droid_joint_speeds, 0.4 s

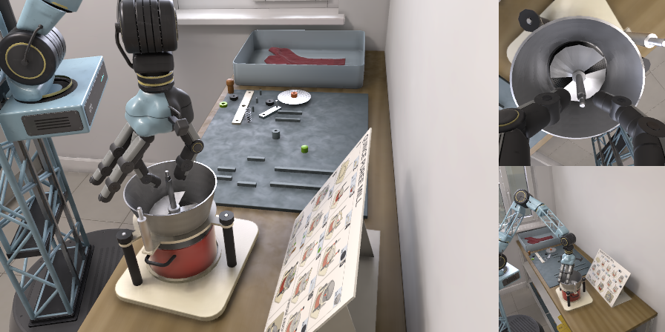R joints 0 37 -67 116 37 55 71, 392 -447 228, -7 -3 -100, -92 -39 7, 26, tips 0 -26 176, 30 123 158, 0 24 178, -30 123 158. Torso joints 485. Base. Camera 494 -1171 711, 6 83 -56, 99 -12 -7

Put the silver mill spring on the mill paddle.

[-0.30, -0.14, -0.21, 0.01, -0.16, 0.12, 0.20, 0.79, 0.000, -0.005, 0.000, 0.000, 0.000, 0.000, 0.000, 0.007, 0.000, 0.000, 0.003, 0.000, -0.001, 0.000, 0.000, 0.000]
